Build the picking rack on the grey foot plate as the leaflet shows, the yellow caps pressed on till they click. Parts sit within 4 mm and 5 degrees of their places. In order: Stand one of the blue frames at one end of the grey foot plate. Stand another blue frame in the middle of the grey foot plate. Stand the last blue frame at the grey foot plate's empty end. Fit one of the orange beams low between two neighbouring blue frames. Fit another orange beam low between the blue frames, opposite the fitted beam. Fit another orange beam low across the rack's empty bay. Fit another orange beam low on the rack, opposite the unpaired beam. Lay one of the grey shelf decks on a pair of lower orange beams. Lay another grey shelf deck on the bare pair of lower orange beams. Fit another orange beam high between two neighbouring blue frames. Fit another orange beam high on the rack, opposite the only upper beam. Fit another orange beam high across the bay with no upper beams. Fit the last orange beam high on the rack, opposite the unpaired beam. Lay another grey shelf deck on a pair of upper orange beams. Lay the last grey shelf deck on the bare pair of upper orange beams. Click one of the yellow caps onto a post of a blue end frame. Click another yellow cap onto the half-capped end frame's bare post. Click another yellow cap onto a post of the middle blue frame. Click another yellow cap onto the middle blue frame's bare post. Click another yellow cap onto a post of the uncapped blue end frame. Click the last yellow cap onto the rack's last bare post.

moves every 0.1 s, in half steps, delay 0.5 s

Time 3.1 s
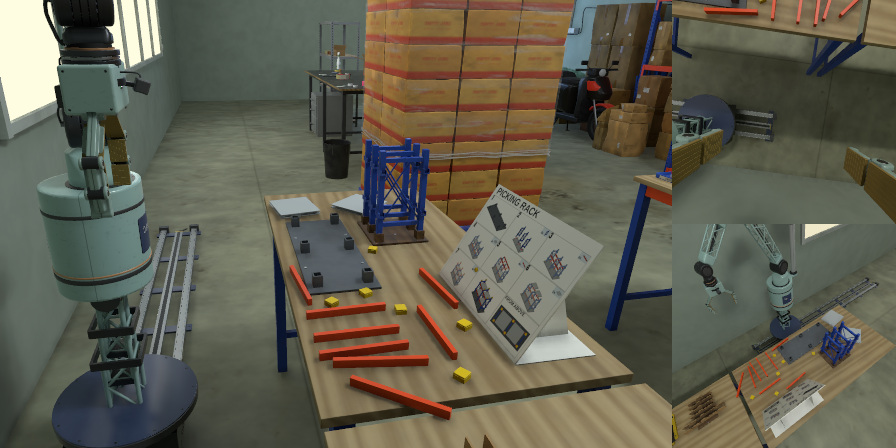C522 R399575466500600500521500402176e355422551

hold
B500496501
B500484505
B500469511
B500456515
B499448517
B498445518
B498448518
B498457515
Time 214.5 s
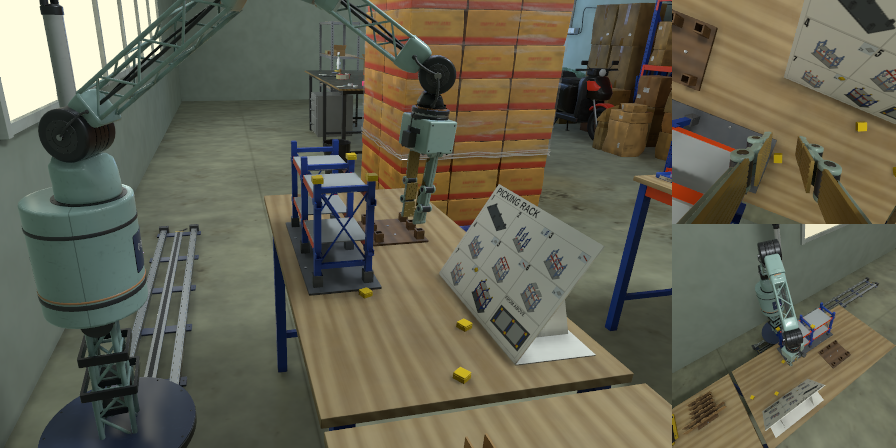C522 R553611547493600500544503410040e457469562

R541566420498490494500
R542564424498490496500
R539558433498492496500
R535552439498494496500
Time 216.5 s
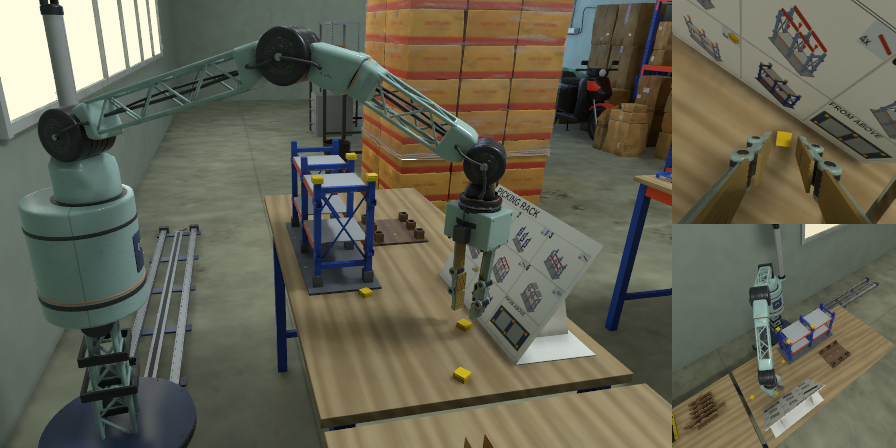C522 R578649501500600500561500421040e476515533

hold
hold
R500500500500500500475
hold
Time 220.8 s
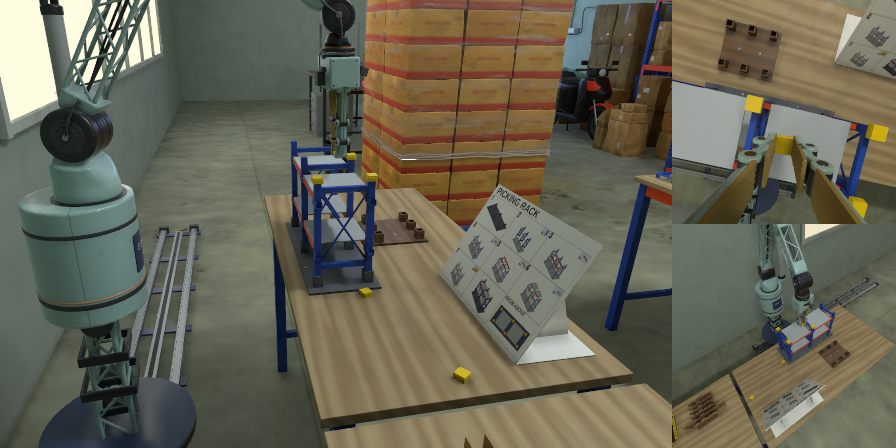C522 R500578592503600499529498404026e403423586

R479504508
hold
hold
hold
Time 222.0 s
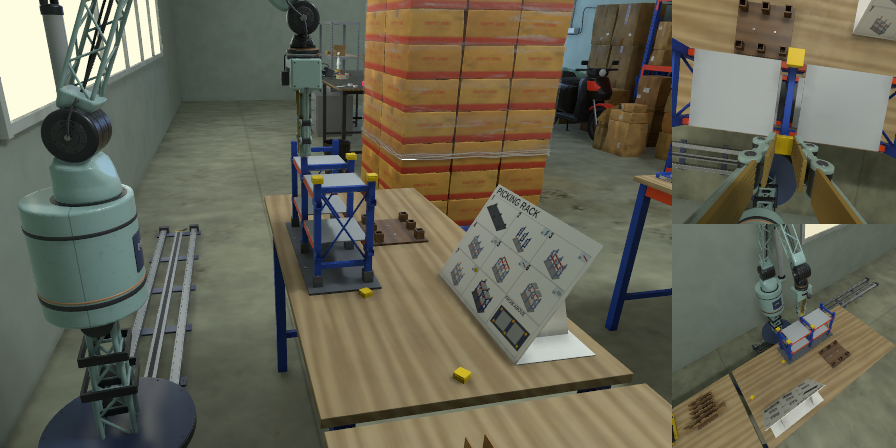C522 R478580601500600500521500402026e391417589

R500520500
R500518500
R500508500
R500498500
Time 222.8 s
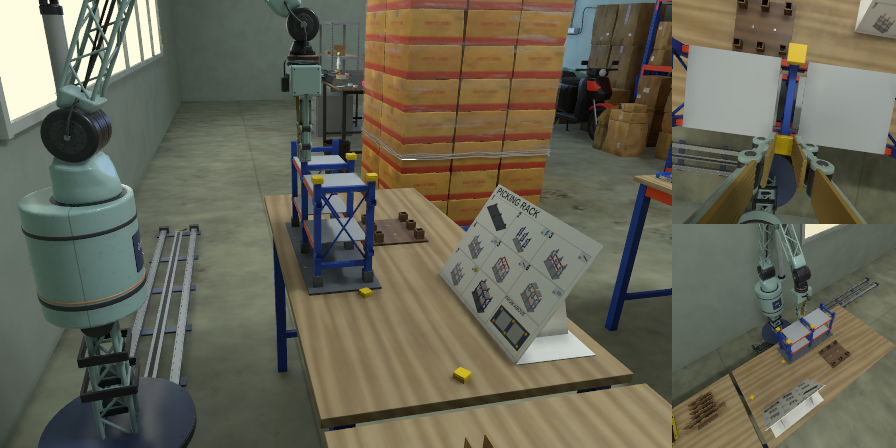C522 R478584601500600500521500402026e393418589

R500510500498500500514
R500512500
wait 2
R500498500
hold
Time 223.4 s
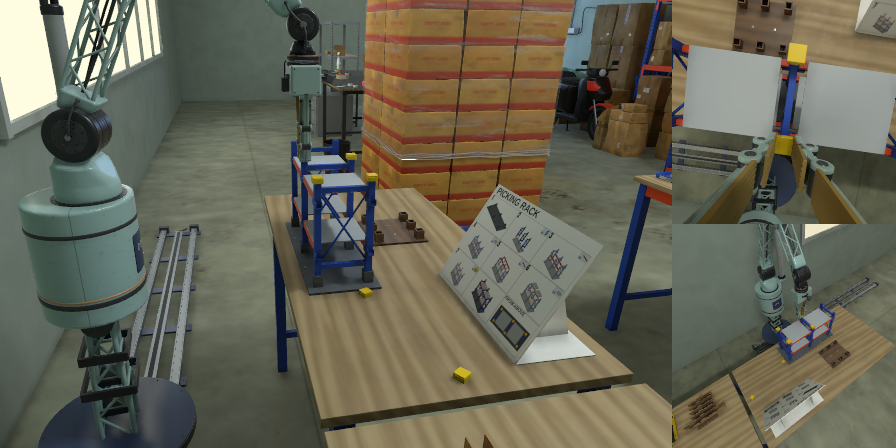C522 R478584601500600500521500402026e393418589

hold
hold
R500484500
R502468498
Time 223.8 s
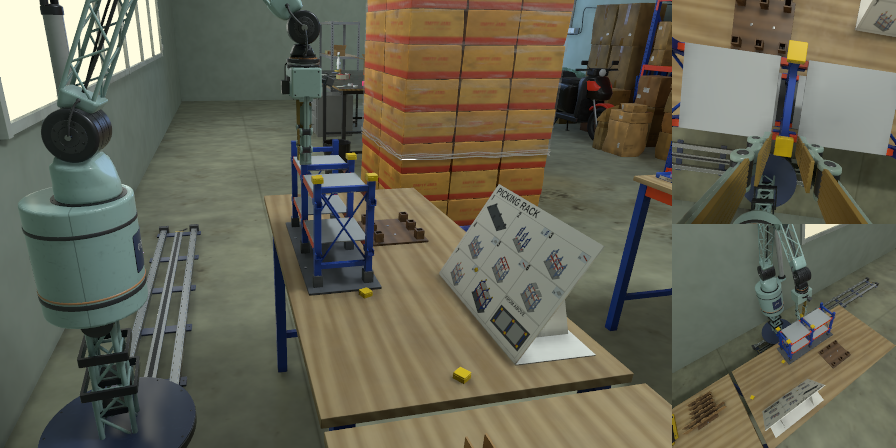C522 R478585601500600500521500402040e394419590

R507456485500504500500
R517456466500510500500
R535466439502518502500
R545476416502526502500
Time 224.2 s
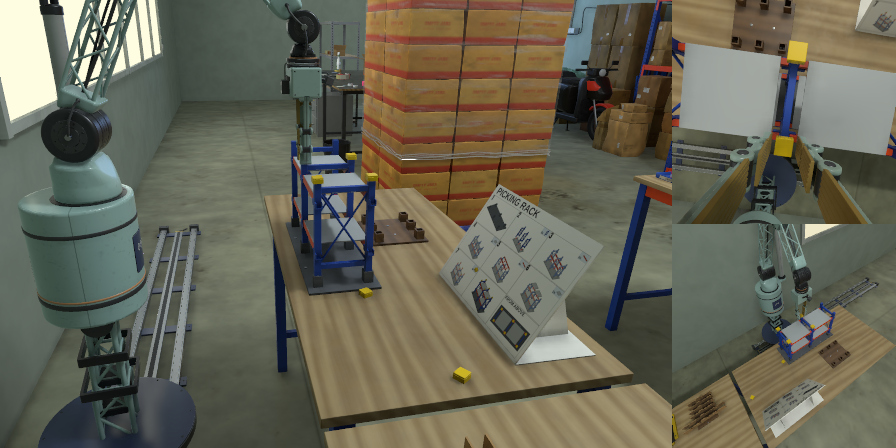C522 R478585601500600500521499402040e394418590

R554490403502530502500
R554496399502530504497
R554502399502530504500
R556508399502530506496
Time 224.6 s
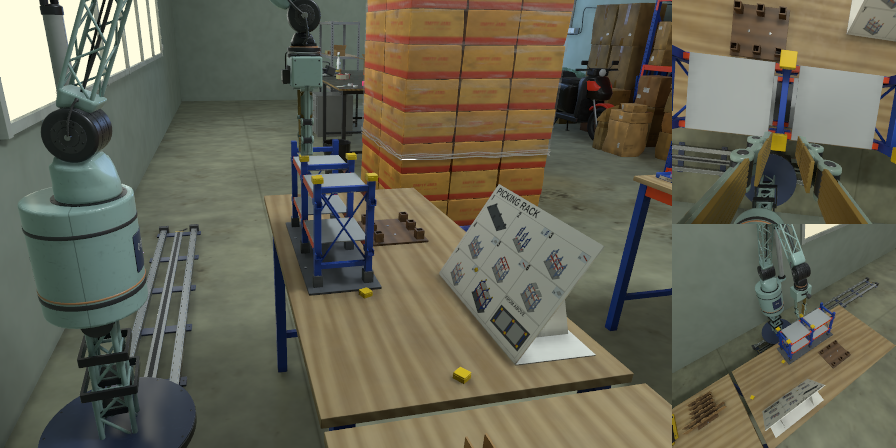C522 R480577598501600500518499402040e389416588

R552512399502530506500
R552516399502532506500
R550522400502532506500
R550530402502532506497
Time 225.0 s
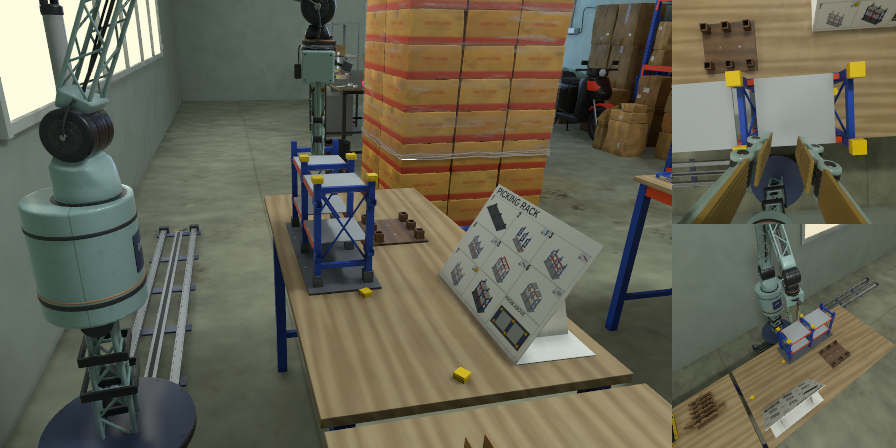C522 R490573579499600503498503400040e396419579

R549548410502532506500
R545564420503534508500
R539584441503532508500
R535598461503530508500
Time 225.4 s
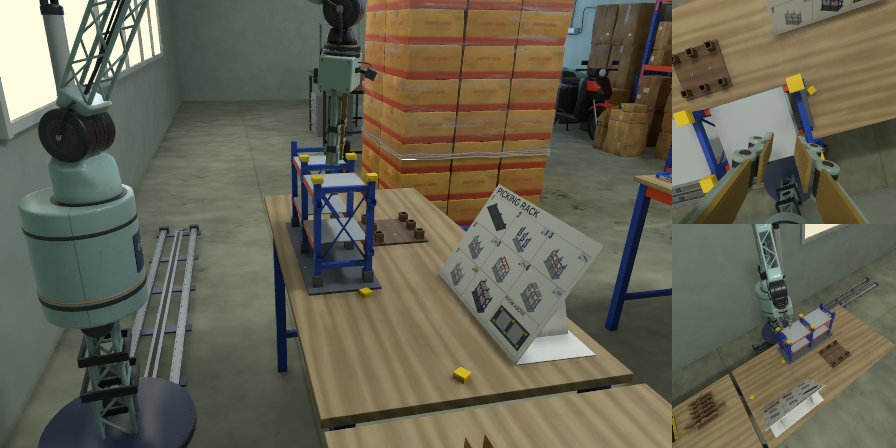C522 R501575558494600508475506403036e409426567

R525608482502528506500
R520612494500526504497
R516614505498524502500
R515612509496522502500
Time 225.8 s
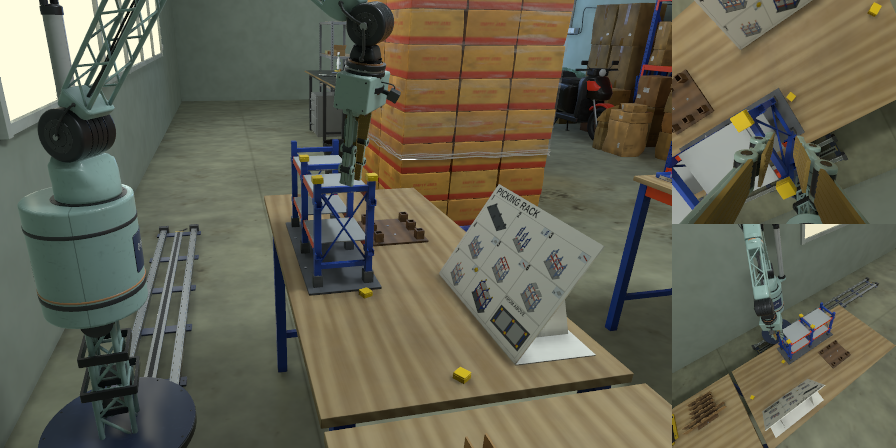C522 R511584538490599514452508412033e424438554

R513612511494522500500
R513610511494520500500
R511598511496518500500
R511586509496516498500
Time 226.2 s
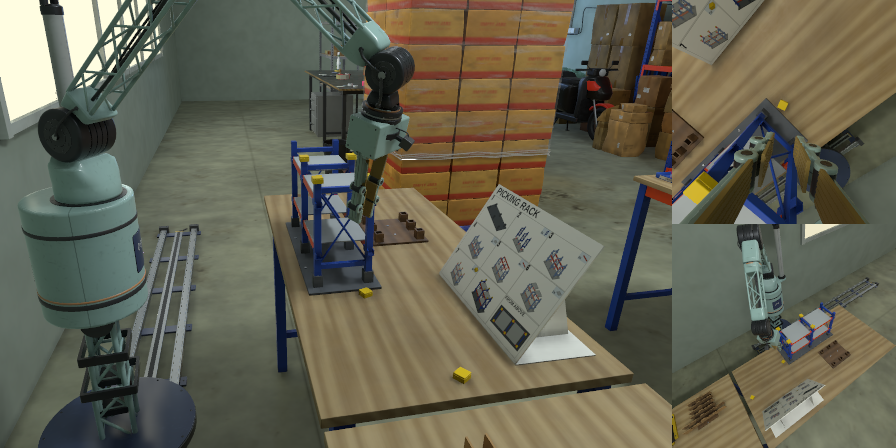C522 R517606533487597519435506425032e439453545

R507568507496514498500
R505552508498510498500
R504536506498506498500
R500522504500504498500
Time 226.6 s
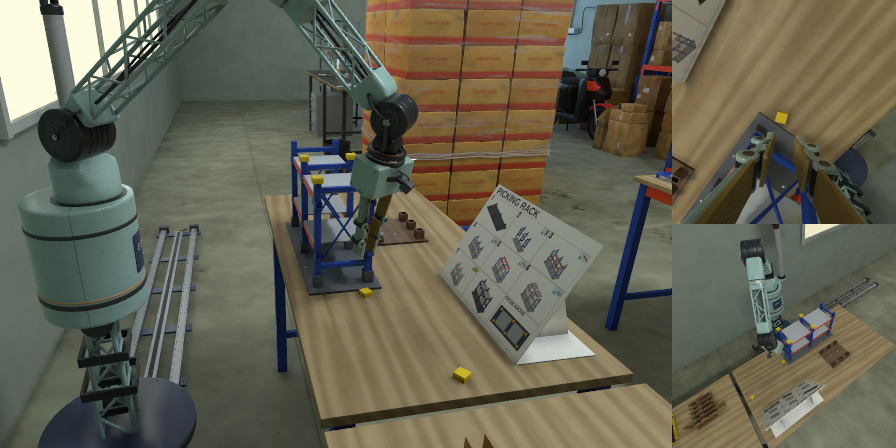C522 R520629535486597519423502436030e450466543

hold
hold
hold
hold
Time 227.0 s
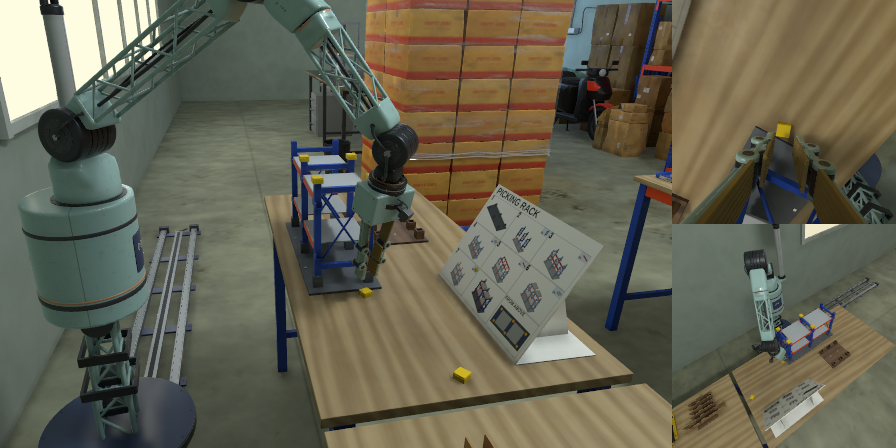C522 R522644536487597519417500444030e457475543

R500516500
R500532498500502500500
R500542498
R500538500
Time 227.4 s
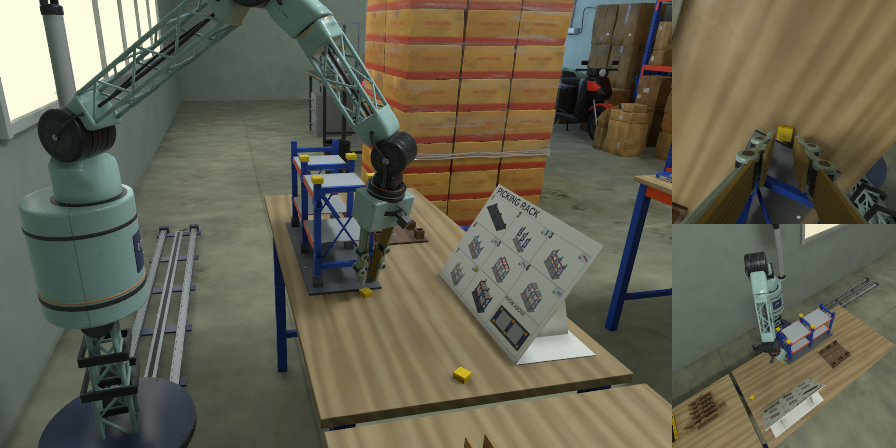C522 R522647537488597519416500445030e458476542

R500530500
R500520500
R500508500
hold
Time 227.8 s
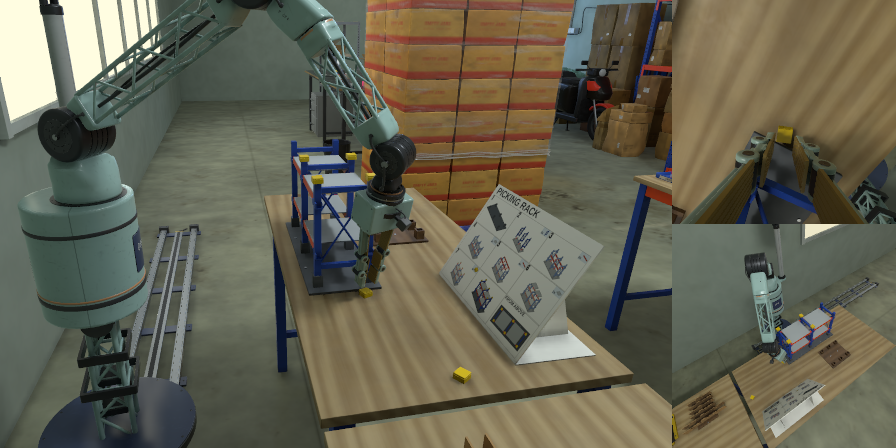C522 R522650537488597519416500446030e459478542

hold
R500500500498500500485
hold
R500500500500500500500
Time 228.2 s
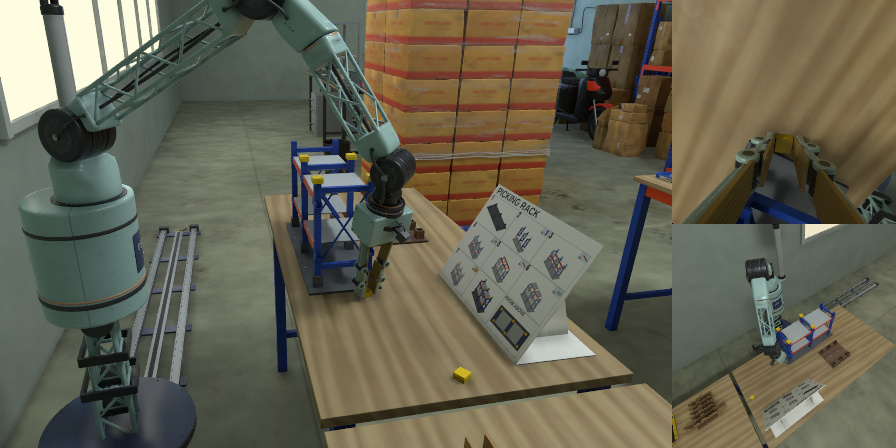C522 R522657536488597519416500446030e462483541

hold
hold
hold
R500486500
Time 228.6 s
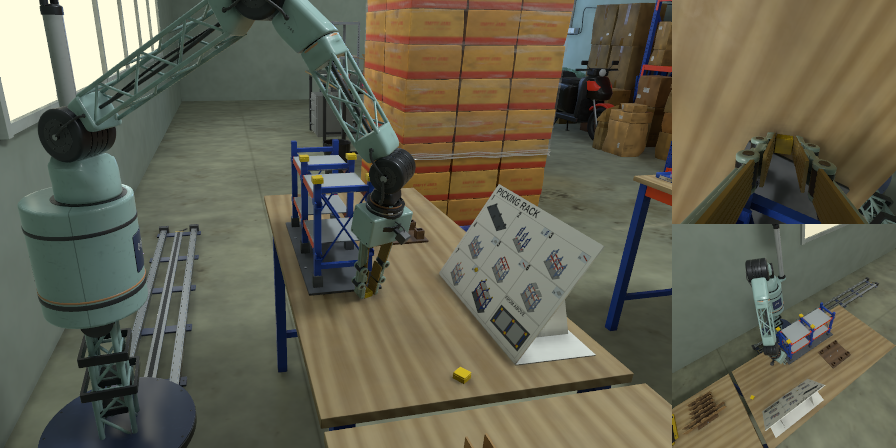C522 R522657536488597519416500446030e462483541

R502470500
R510444503
R521426506500498500500
R535414511500496502500
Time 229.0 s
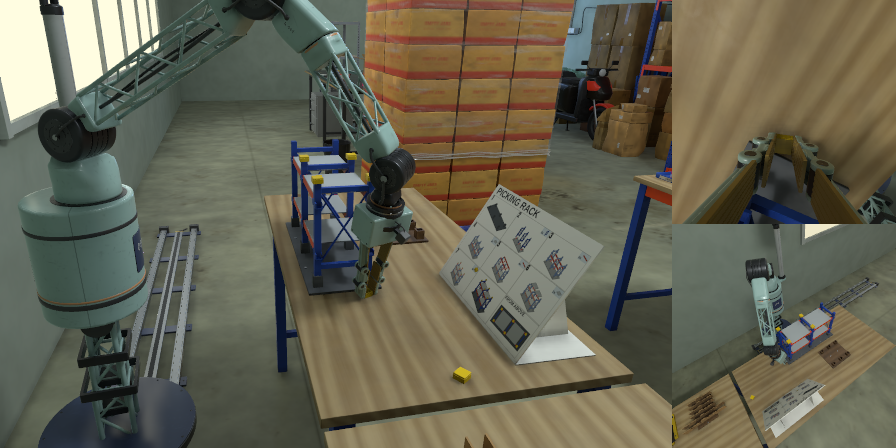C522 R522657536488597519416500446026e462482541

R548410518502494502500
R556412527
R557414535502496500500
R554418548502498498500
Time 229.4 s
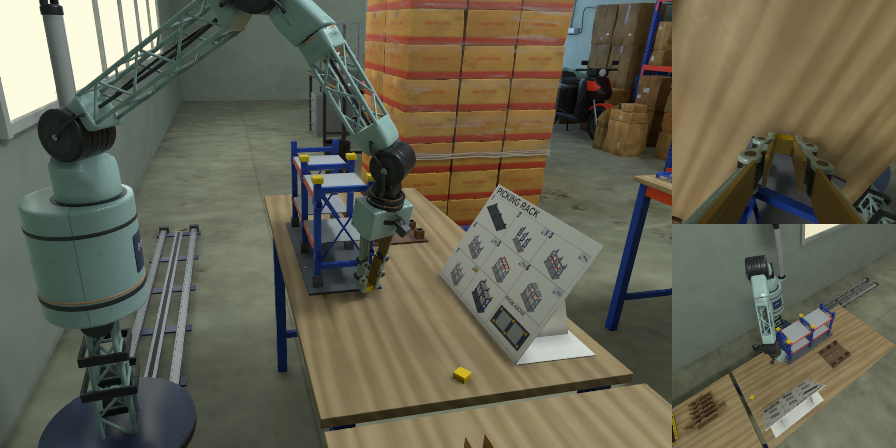C522 R523651537489598519416501446026e460478542

R549422558502498496500
R536428571502500496500
R521432581502502498500
R503436588504506498500
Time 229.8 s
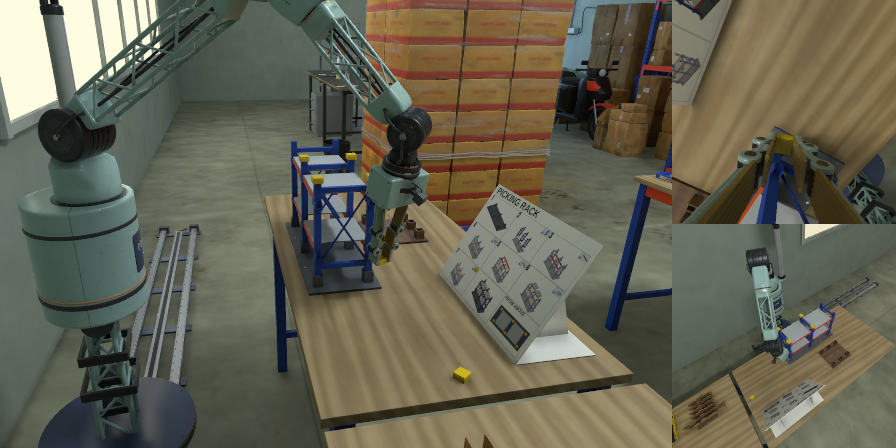C522 R532632540488597519417500444026e457472547

R492440591504508500500
R482444592502508500500
R480448594502508500500
R476452596502510502500
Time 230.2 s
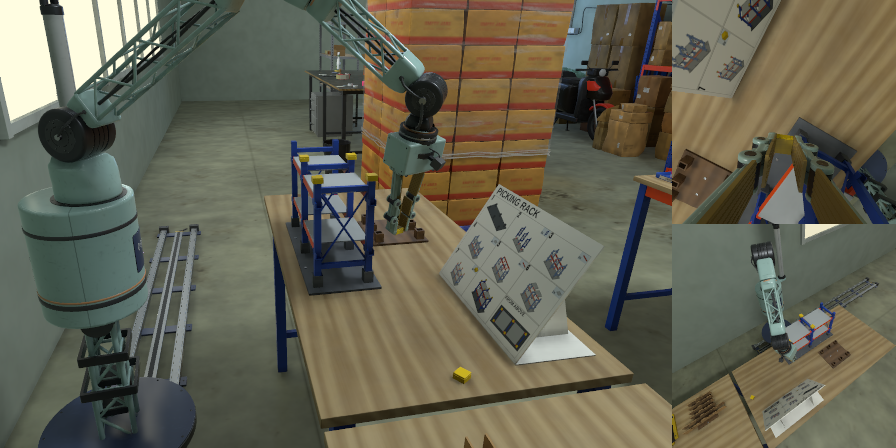C522 R542616552489598518418502443026e455468555

R476452596504510502500
R476454598504510502500
R474456597502510502500
R472460597502510502500
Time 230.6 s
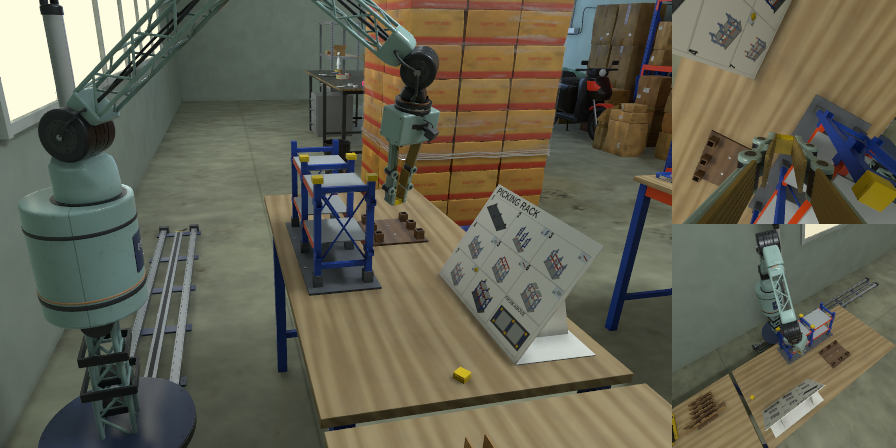C522 R541603571492598519415503447026e448458566

R468462597502510502500
R464464597504510502500
R460468596504510502500
R454474594502510502500
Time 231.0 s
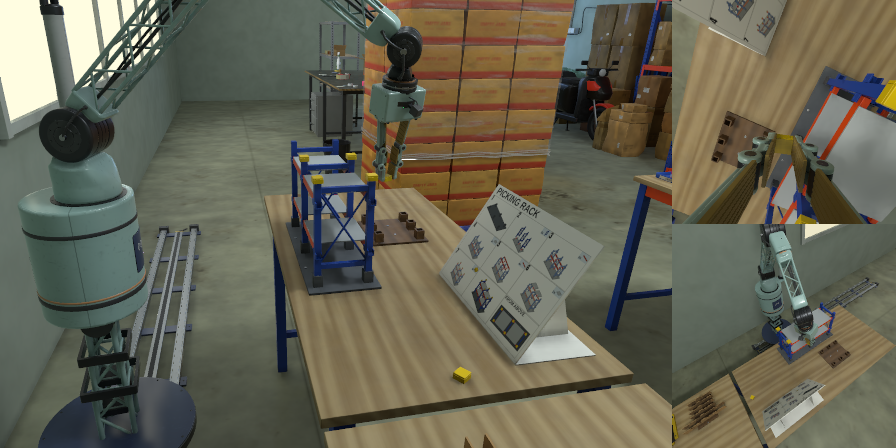C522 R536592591494598520411504454026e440449577

R450476595502510504500
R446480593502510504500
R445484591502510504500
R445488591502510504500
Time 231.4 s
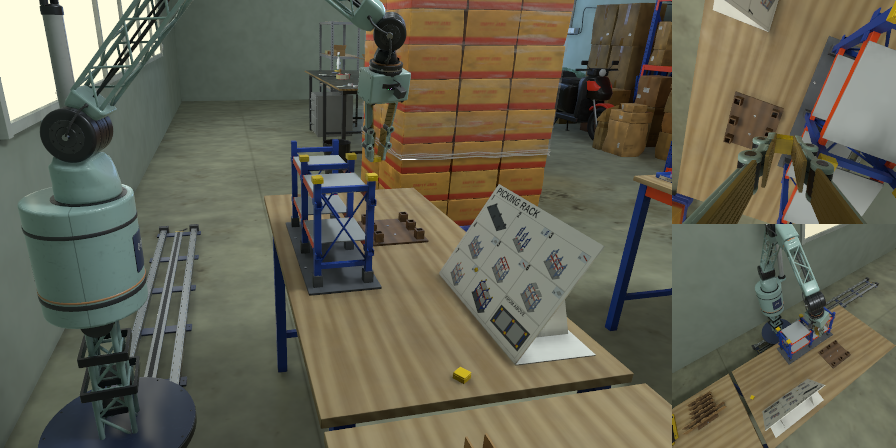C522 R529584612495598520408504461026e432442588

R445492587502508506500
R450494576502508504500
R455500566502508504500
R466502553502506504500
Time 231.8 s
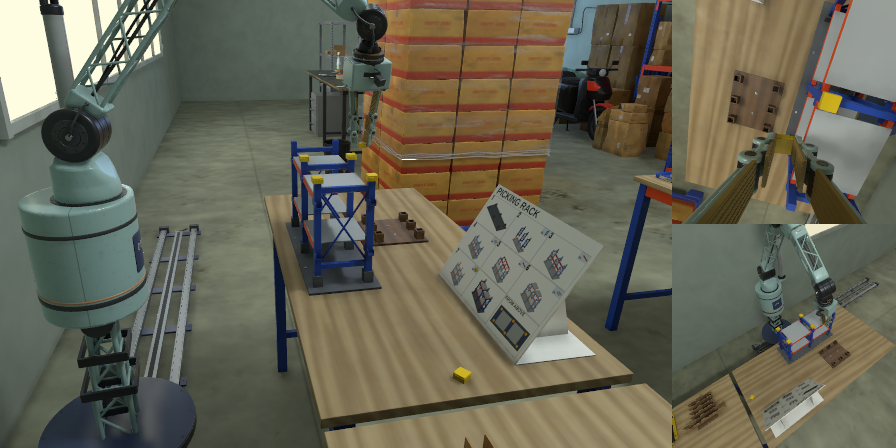C522 R519579632496598521405503468026e423435597

R475504542502504504500
R484502527
R489502517
hold
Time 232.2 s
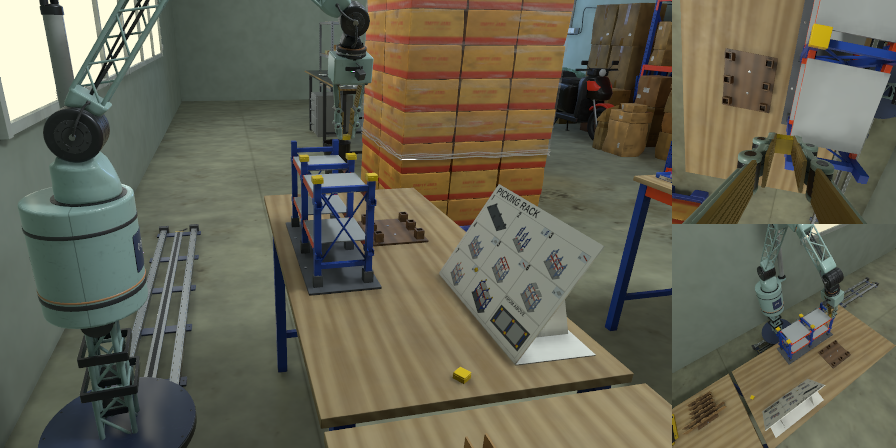C522 R508577650496598521403501475026e415431605

R498500502
R500500500500502500500
hold
hold
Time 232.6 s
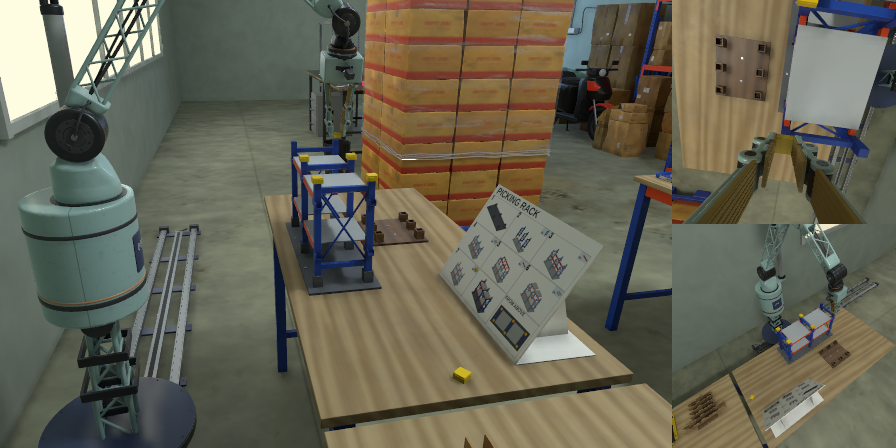C522 R502578660495598521402500479026e412431609

R502506500
R502514500500498500500
R502520500
R500520498
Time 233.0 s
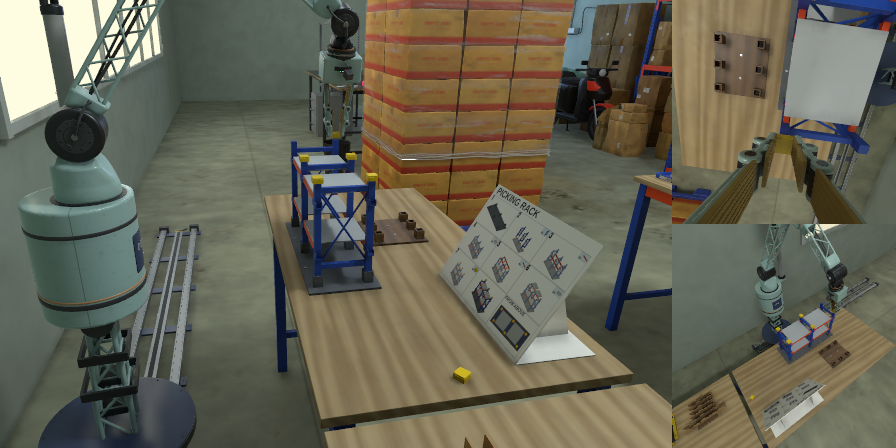C522 R501578661495597522402500479026e412430610

R500520498
R500520500
R500518502
R500516500
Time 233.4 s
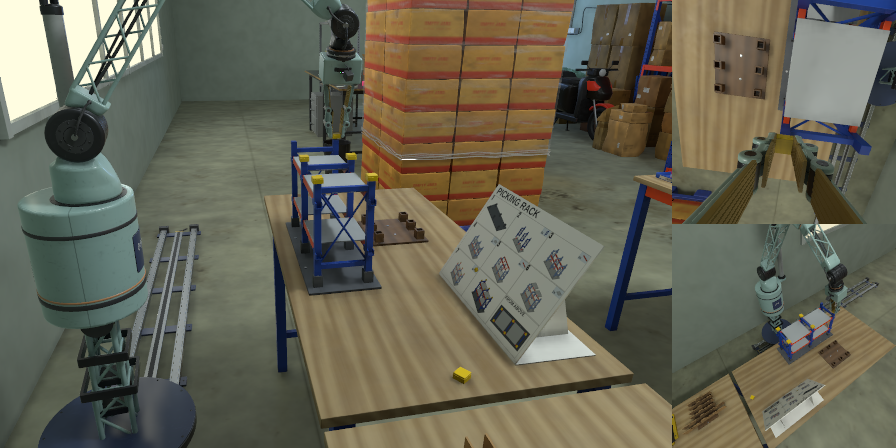C522 R501579661495597522402500479026e413431610

R502518500
R502516500
R500506502
R500498502
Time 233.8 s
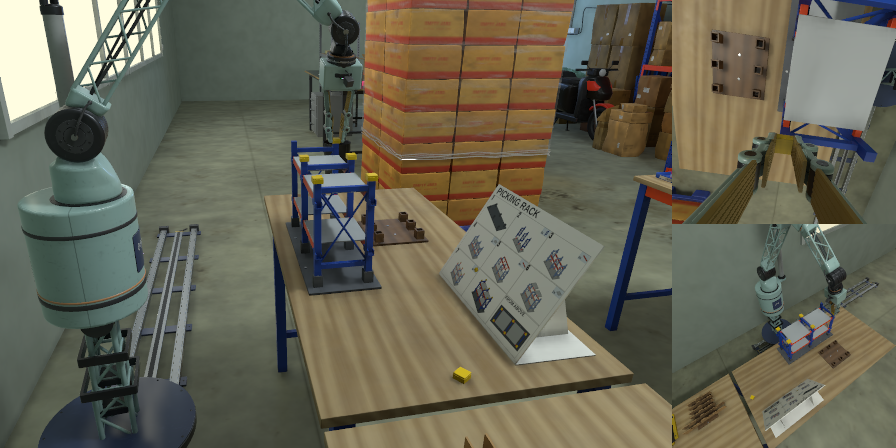C522 R501583661495597522402500479026e414432610

R500496500
hold
hold
R502504500
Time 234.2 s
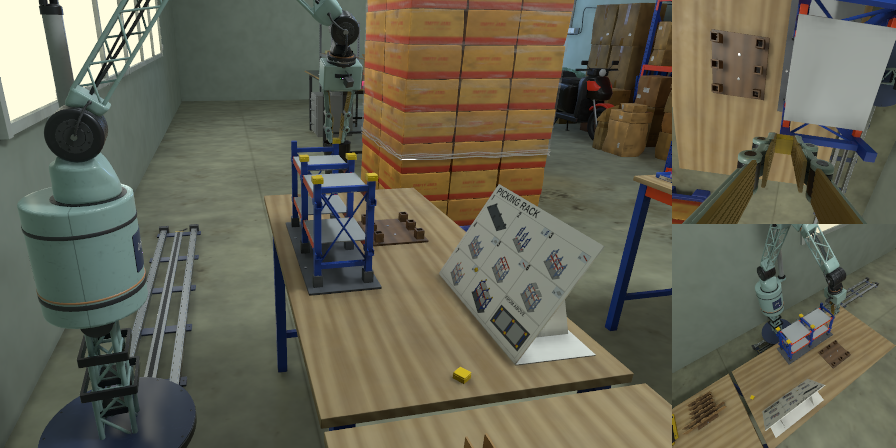C522 R501583660495597522402500479026e415432610

R502510500500500500514
R502512500
hold
hold
hold
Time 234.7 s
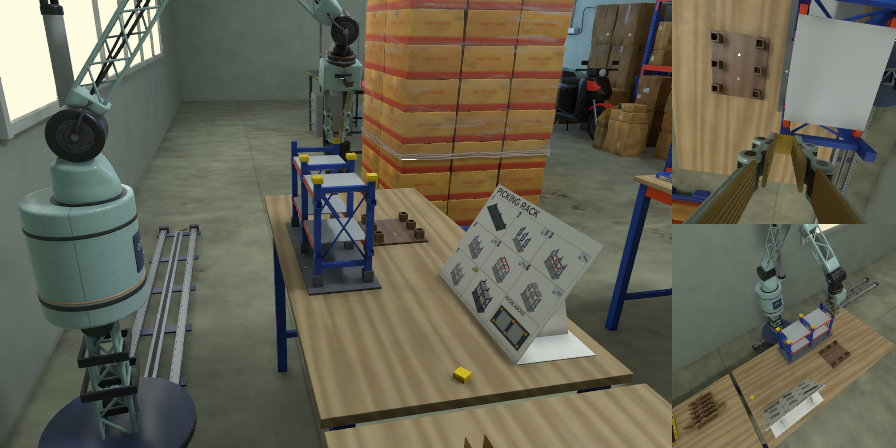C522 R501583661495597522402500479026e414432610

hold
R498498500
hold
hold
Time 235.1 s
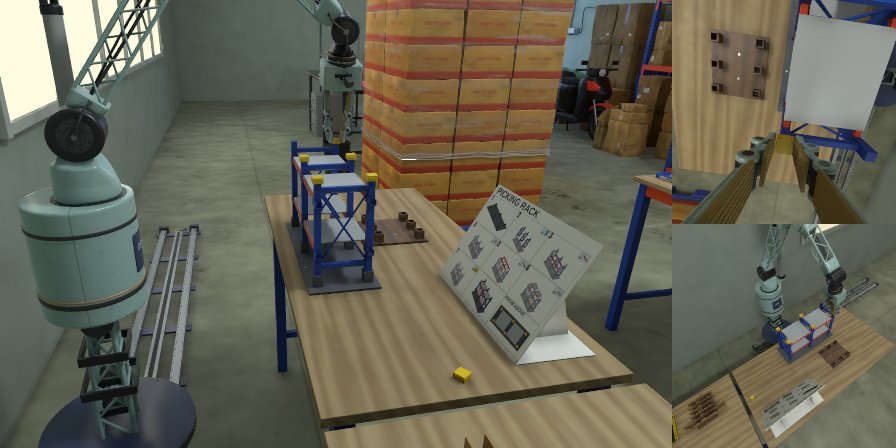C522 R501584660495597522402500479037e415433610

hold
hold
R500486500
R502470498
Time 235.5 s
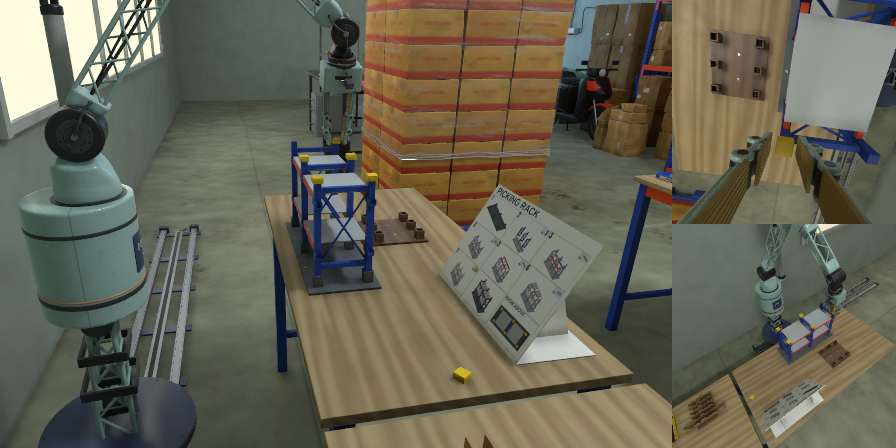C522 R501585661495597522402500479040e415433611

R509462487
R520466472500498498500
R540480450500494500500
R552492429500492500500
R563506414502492500500
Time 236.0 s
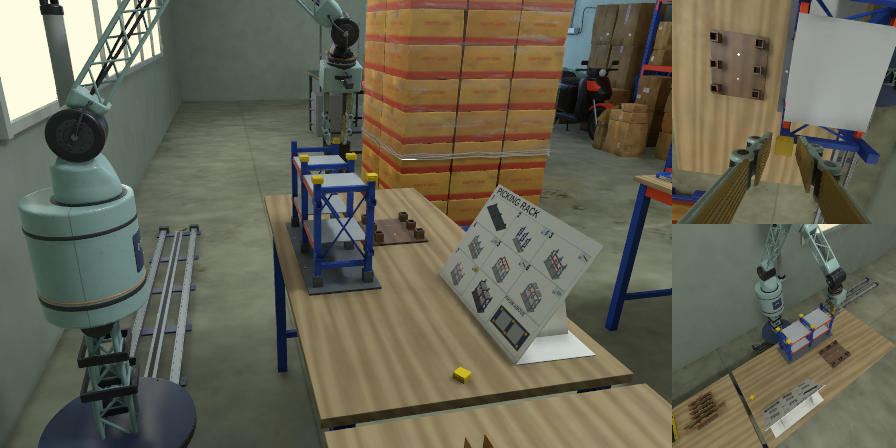C522 R501584661495597522402500479040e415432610

R563512410502492498500
R563514408500492496500
R560520407496492496500
R554522405494490497500
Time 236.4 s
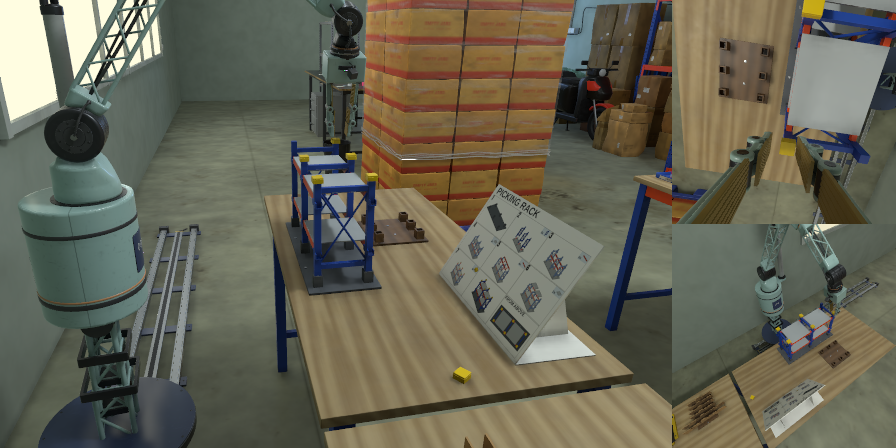C522 R505576655496598522403501477040e414431607

R552524405494490495500
R548528404492492495500
R544530400492494495500
R540534400492492495500
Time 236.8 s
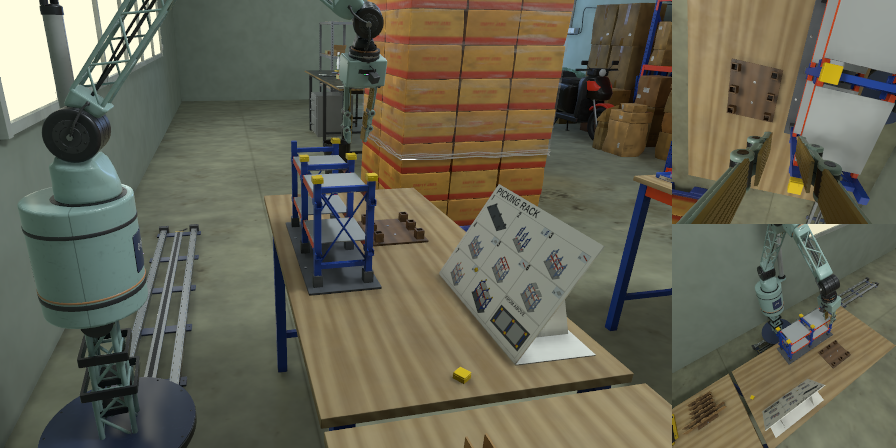C522 R519578636495597523404502470040e423436598

R536534401494492495500
R532538399492492495500
R530538397492492495500
R528540399492494495500
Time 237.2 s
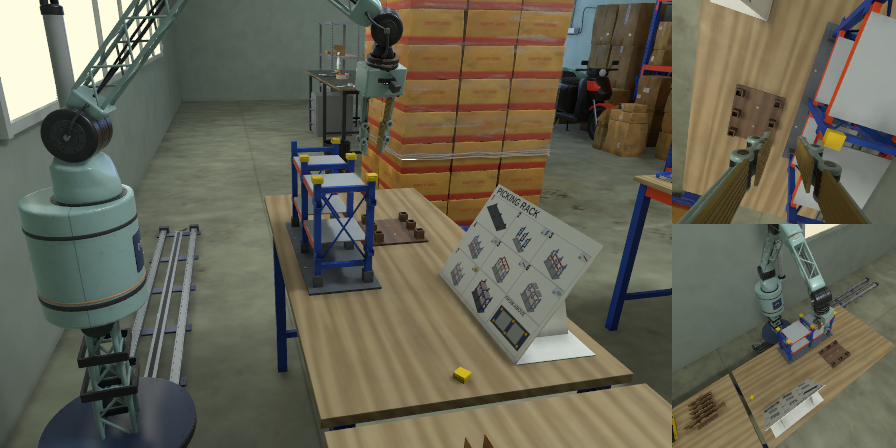C522 R530583616495598520407502464040e432442590

R526542400492494497500
R524542400492492497500
R524542400492492495500
R522542398492494495500
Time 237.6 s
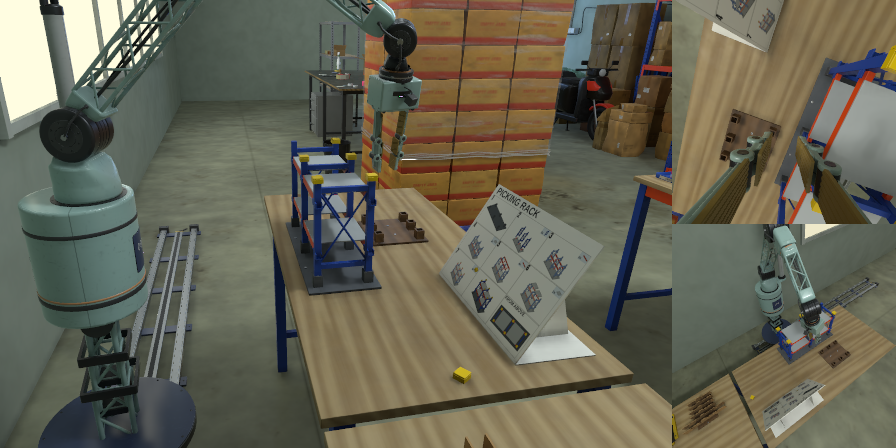C522 R538590595496599516409503458040e439447581

R522542398492494497500
R522544400492492497500
R520544400492492497500
R520542400492494495500
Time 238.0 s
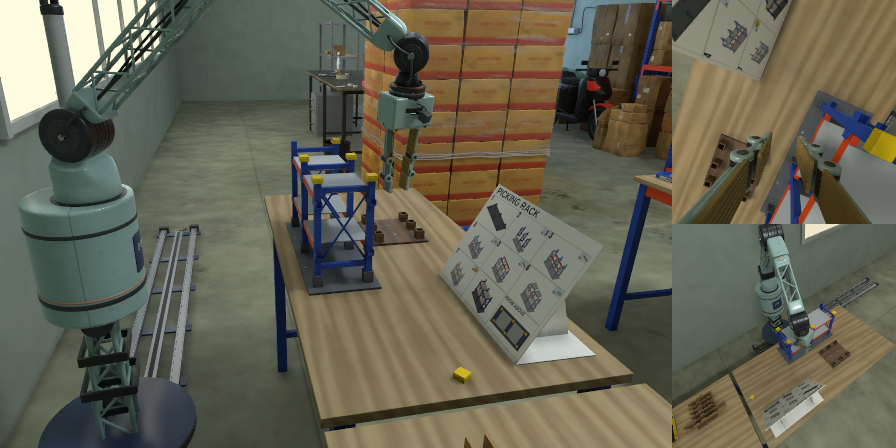C522 R543599573496599512412503453040e445454571

R520544400492494497500
R520544398492494497500
R520546398492492497500
R520544398490492495500
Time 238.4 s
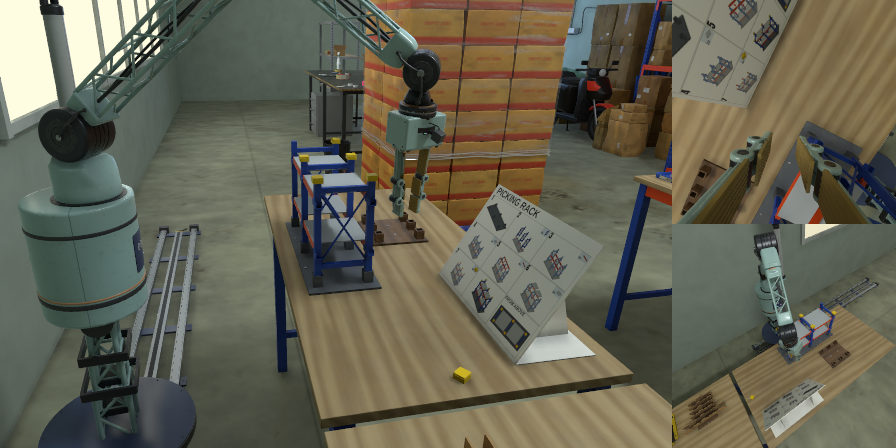C522 R548608551497600509415502448040e451461561

R522544400492494495500
R520544402494494497500
R520544398496492496500
R520544398496492496500
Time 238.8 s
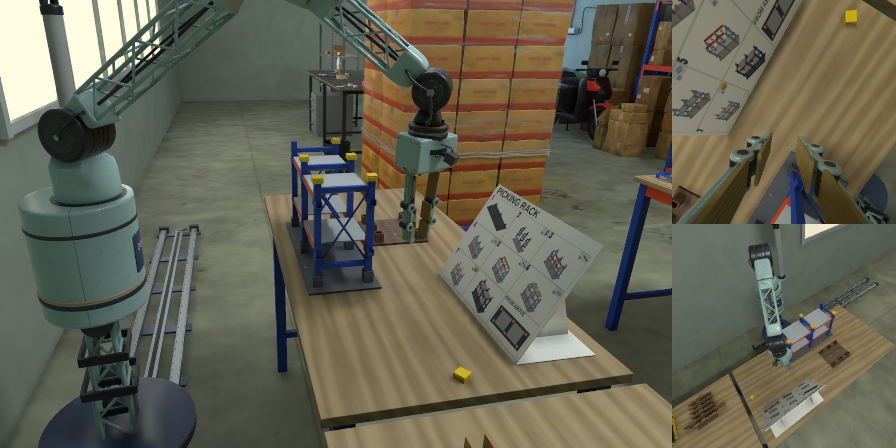C522 R552617530498600505417501444040e456470550

R519544396496494498500
R520544398496494498500
R520544400498492496500
R520542400498492496500
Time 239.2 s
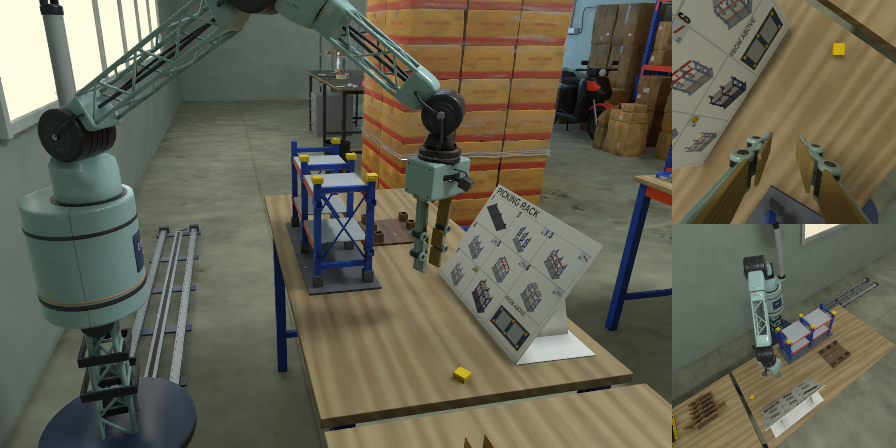C522 R556626509499600502420500439040e460481538

R520542402496494496500
R519538412496494496500
R516532424
R513526439498496496500
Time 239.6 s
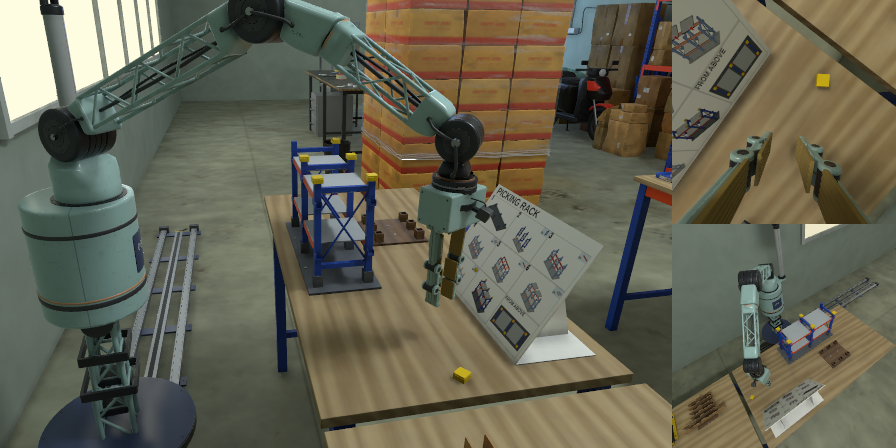C522 R560635487498600501424500435040e464496525

R510520453
R507512467496498498500
R506510481496498498500
R503506494
